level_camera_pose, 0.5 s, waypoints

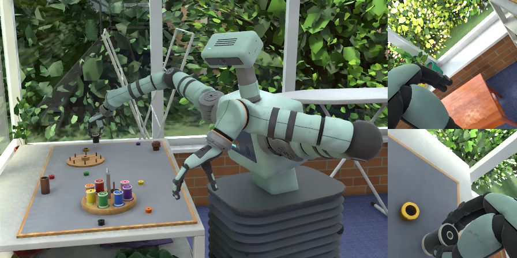R -444 565 2032, 0 100 1, -96 -1 26, 22, tips 13 22 104, 20 57 105, 5 56 105. L 5 421 1031, 0 100 0, 92 0 40, 81, tips 13 10 103, 18 -89 104, 3 -90 105. Base. Camera 634, 0 25 97, 100 0 0
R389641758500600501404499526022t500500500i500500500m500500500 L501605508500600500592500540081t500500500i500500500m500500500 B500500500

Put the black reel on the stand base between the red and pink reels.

R398634729500600500400500494007t501514496i499491498m500492498
